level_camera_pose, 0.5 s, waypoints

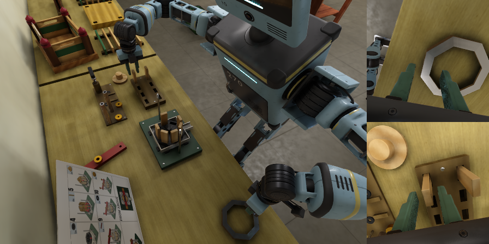R -235 652 829, 0 100 0, 89 0 46, 32. L 255 690 189, 0 100 0, -77 0 -64, 40. Base. Camera 1566, 2 79 61, 100 -3 0
R441663457500600500589500546032 L564672297500600500423500436040 B500500500

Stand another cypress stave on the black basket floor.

R441662457500600500589500546000 B499500500
